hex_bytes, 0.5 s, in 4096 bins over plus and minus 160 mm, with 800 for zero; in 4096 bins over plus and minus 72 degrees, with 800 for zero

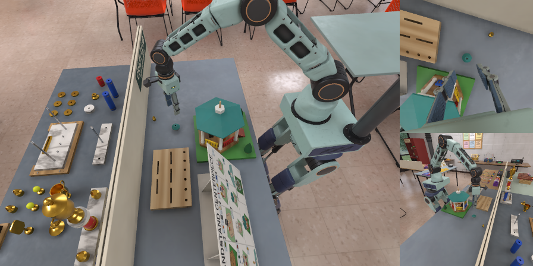R -141 724 664, 1 100 0, -57 1 82, 58. Base. Camera 1659, -2 82 58, 100 2 0

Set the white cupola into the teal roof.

81B815C7A800800800943800800800
